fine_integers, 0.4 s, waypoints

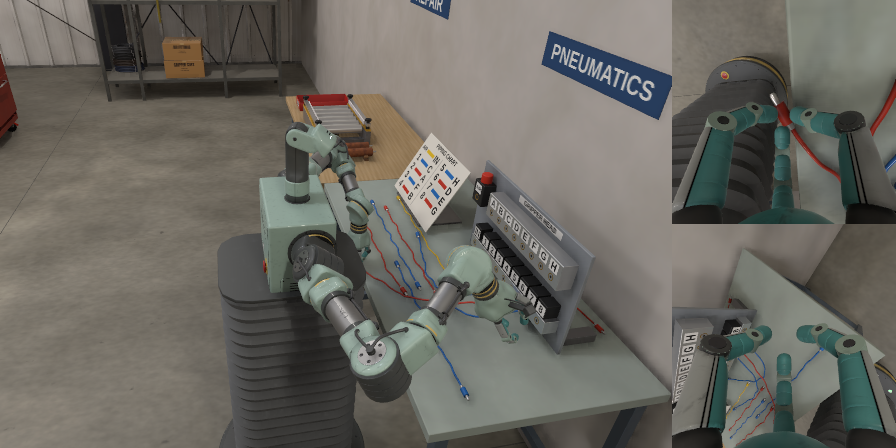R 454 -429 328, 62 1 -79, -79 0 -62, 32, tips 0 -24 147, 21 12 146, -21 12 147. L 278 278 11, 0 0 -100, 91 41 0, 17, tips 0 16 143, 15 -8 143, -13 -10 143. Base. Camera -142 -1183 1112, 19 83 -52, 98 -20 4
45442,-42884,32831,-18413,18326,-6262,3192,0,-2375,14692,2103,1205,14643,-2065,1202,14661,27849,27837,1140,-17046,-26385,56,1665,0,1599,14286,1457,-801,14328,-1311,-978,14332,0,0,0

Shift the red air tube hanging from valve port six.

45464,-42919,32814,-18507,18207,-6419,3162,0,-2426,14695,2085,1186,14636,-2072,1210,14656,28023,27839,1095,-17050,-26405,55,2396,0,1922,14667,1531,-888,14686,-2109,-1214,14683,12,-59,-2
